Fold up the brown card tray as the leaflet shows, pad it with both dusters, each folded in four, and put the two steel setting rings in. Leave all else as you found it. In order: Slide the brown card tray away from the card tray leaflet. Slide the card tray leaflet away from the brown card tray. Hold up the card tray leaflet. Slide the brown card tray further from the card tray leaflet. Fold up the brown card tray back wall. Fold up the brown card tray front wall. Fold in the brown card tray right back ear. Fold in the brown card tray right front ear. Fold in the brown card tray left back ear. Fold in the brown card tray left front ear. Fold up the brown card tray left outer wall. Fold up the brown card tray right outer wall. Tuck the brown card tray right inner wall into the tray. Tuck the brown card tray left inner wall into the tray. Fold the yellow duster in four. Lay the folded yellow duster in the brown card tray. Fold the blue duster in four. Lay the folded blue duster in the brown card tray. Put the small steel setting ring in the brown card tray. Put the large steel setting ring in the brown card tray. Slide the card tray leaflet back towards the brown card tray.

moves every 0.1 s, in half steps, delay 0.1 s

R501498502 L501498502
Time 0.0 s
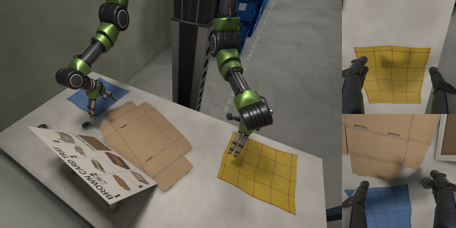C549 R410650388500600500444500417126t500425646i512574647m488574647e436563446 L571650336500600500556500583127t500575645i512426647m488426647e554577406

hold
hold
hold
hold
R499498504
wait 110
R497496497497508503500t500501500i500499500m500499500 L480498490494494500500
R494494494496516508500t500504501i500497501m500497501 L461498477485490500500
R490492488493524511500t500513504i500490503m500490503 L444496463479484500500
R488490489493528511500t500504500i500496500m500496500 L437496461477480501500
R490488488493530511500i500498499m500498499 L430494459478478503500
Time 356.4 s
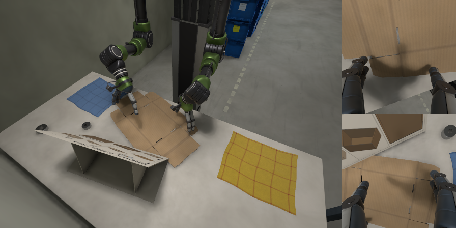C549 R442640379489595470419509558126t500425645i512573647m488574646e458605487 L514664376495600493455504589127t500575646i512426647m488426647e556605445

L474500538502490499500
L466502553503484497500
L464502558505482496500
L466504553506482498500
L469506548506482498500
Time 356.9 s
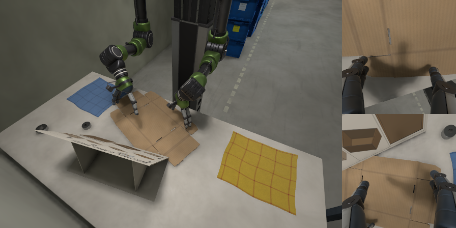C549 R442641379489595470419509558126t500425645i512573647m488574646e458606487 L508664385498600494447504585127t500575646i512426647m488426647e560604449

L473508540506482498500
L476508537506484498500
L479508532504484499500
L481508527504484499500
L486510521504488499500
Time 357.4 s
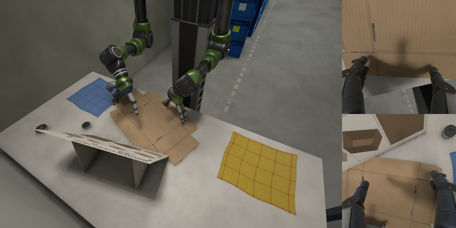C549 R442641379489595470419509558126t500425645i512573647m488574646e458605487 L502666393500600498437502577127t500575646i512426647m488426647e564603450

L488514516
L491518511
L494520508
L497520505
L499518504
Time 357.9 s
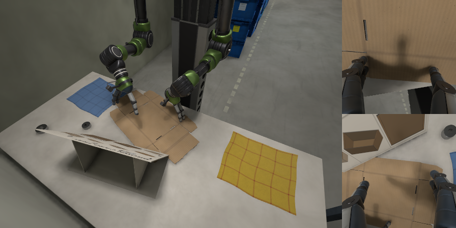C549 R442641379489595470419509558126t500425645i512573647m488574646e458605487 L500669395501600499434501575127t500575646i512426647m488426647e564603450

L499516503
L501516502
L503516501
Lm500501500
hold
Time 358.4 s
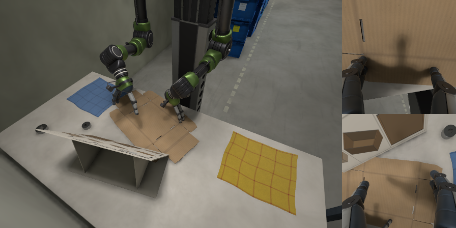C549 R442641379489595470419509558126t500425645i512573647m488574646e458605487 L500671396500600499434500575127t500576645i512425646m488424646e564603449

Lt500498501
Li500503501m500503501
Lt500497501
L508514499m500504502
L517514495499500498500t500496501i500504501
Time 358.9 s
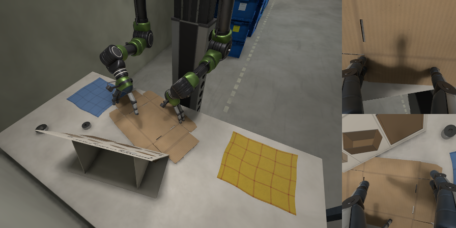C549 R442641379489595470419509558126t500425645i512573647m488574646e458605487 L500672395500600499434500575127t500577645i512424646m488424645e564603449

L525514488m500504502
L531514484t500494503i500503502m500504502
L530512482t500492504
L529512485t500491504m500505502
L525512486t500490504
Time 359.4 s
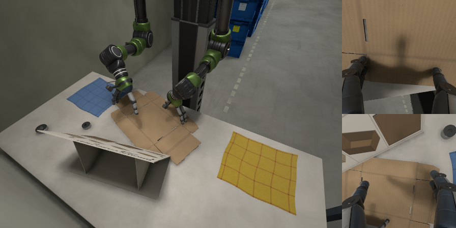C549 R442641379489595470419509558126t500425645i512573647m488574646e458605487 L504672392500600498434502575127t500580643i512425647m488425646e563603451

L524512488t500489505
L520514490t500489505i500503501
L517514493t500488505
L515514493
Lt500487505
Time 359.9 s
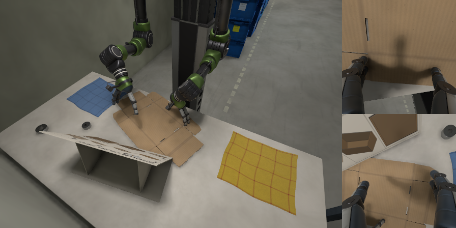C549 R442640379489595470419509558126t500425645i512573647m488574646e458605487 L507671390500600499434501575127t500578644i512426647m488426647e562603451

hold
L506512500t500487505m500505502
Lt500486505i500504501
L503510501
hold
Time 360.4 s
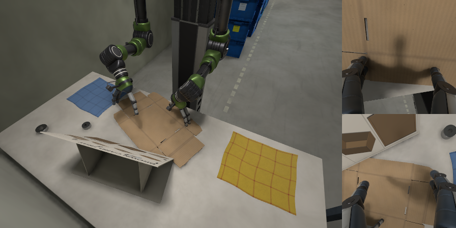C549 R442641379489595470419509558126t500425645i512573647m488574646e458605487 L508671390500600499434501575127t500577645i512425646m488425646e561604451

L503510501t500487504
hold
Lt500488504i500504502
Lm500505502
Lt500490504
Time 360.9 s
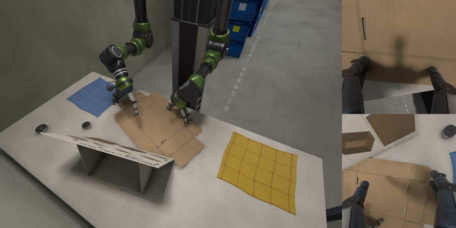C549 R442640379489595470419509558126t500425645i512573647m488574646e458605487 L507671390500600500434500575127t500573646i512426646m488426647e561604451

Lt500491504
Li500503501
Lt500492503
hold
Lt500493502
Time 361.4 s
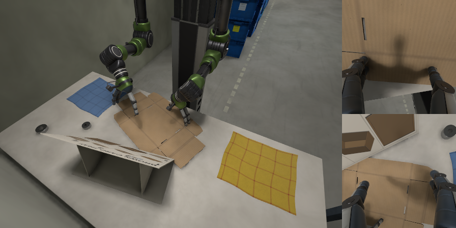C549 R442640379489595470419509558126t500425645i512573647m488574646e458605487 L507671390500600500433500575127t500573647i512427647m488427647e561604451

Li500502501m500503501
Lt500494502
Li500501501
Lt500495502m500502501
hold
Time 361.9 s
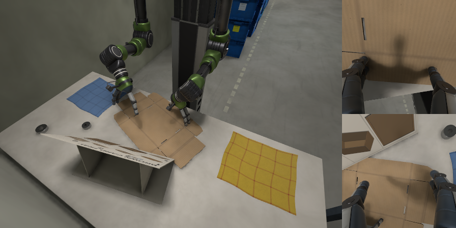C549 R442640379489595470419509558126t500425645i512573647m488574646e458605487 L507671390500600499433500575127t500573646i512427647m488427647e561604451

Lt500496502
Li500501500m500502500
hold
Lt500496501
Lm500501501
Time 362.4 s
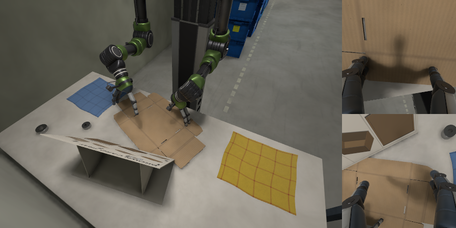C549 R442641379489595470419509558126t500425645i512573647m488574646e458605487 L507671389500600499433500575127t500574646i512426647m488427646e561604451

Lt500497501
hold
hold
hold
Lt500497501
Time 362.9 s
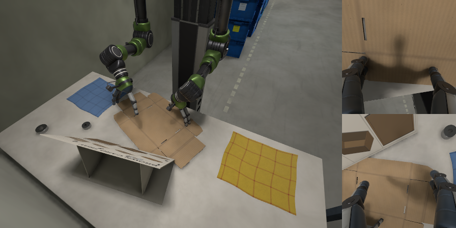C549 R442641379489595470419509558126t500425645i512573647m488574646e458605487 L507671389500600499433500575127t500574646i512426647m488425646e561604451

Lm500503501
hold
hold
Lt500498501
hold
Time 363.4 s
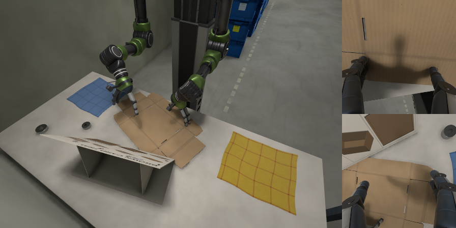C549 R442641379489595470419509558126t500425645i512573647m488574646e458605487 L507671389500600499433500575127t500575645i512426646m488426646e561604451

hold
hold
hold
hold
hold
